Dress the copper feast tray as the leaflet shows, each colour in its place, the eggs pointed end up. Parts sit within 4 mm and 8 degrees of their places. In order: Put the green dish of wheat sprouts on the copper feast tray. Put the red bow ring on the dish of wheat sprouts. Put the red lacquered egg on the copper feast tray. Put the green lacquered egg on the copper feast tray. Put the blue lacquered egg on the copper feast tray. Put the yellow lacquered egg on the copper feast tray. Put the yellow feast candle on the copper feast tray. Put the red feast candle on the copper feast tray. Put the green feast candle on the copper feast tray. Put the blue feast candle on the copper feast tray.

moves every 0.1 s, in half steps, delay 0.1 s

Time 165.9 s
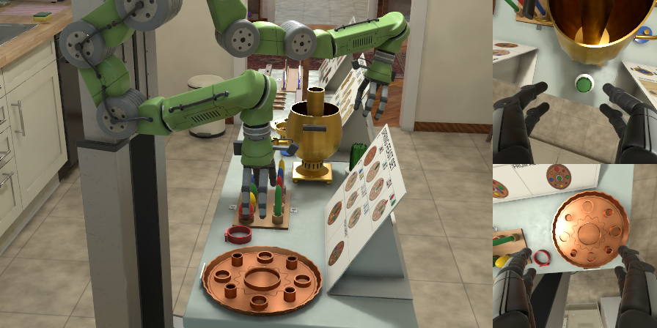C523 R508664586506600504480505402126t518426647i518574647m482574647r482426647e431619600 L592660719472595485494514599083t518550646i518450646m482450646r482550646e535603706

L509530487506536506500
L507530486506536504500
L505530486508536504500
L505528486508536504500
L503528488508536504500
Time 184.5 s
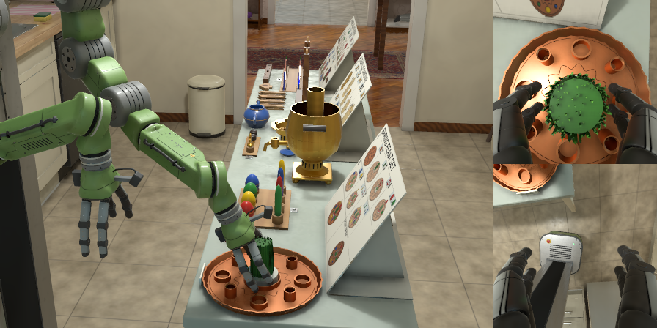C523 R429664547506600504481505402126t518426647i518574647m482574647r482426647e352620561 L508704575545590500500500400101t519559647i518441647m482440647r482561647e428622626

L490452501
L488442501500502500500
L490426505500508506500
L491416515501514514500
L499420538503520518500
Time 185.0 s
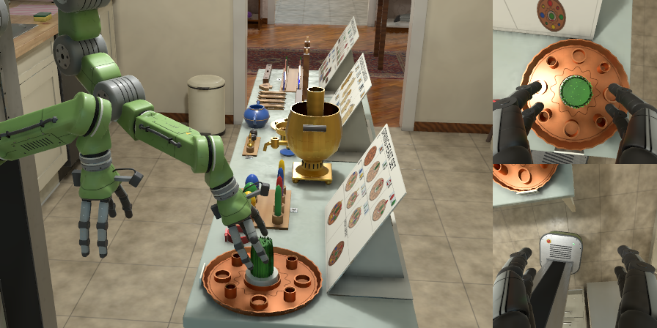C523 R429664547506600504481505402126t518426647i518574647m482574647r482426647e352620561 L505688576542591498496500400101t519559647i518441647m482441647r482559647e424620629

L506436563503528520500t500499500i500502500m500502500r500498500
L508462587503530520500t500493500i500508500m500507500r500492500
L507488603505532516500t500489500i500511500m500511500r500489500
L500512608505530512500t500490500i500511500m500511500r500489500
L493532604503528508500t500493500i500505500m500504500r500496500
